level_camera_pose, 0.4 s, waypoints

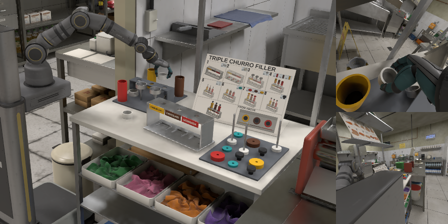R 1 795 2223, 2 95 31, 100 0 -7, 41, tips 13 11 104, 17 65 105, 3 64 105. Base. Camera 890, 1 41 91, 100 -3 0
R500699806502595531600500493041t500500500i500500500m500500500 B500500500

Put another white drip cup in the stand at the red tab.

R495680773513595528591500460026t500520497i500486497m500493498
